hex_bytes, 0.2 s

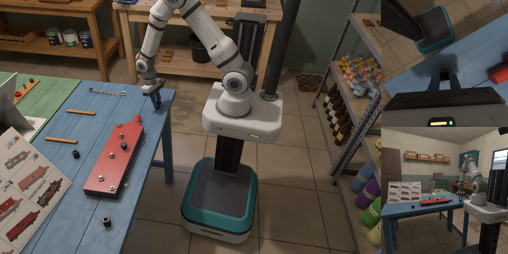R -160 866 1098, 19 97 -13, -55 0 -84, 21. Base. Camera 898, 1 68 73, 100 -1 0

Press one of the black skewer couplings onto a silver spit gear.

8118007B7800800800EB0800800800
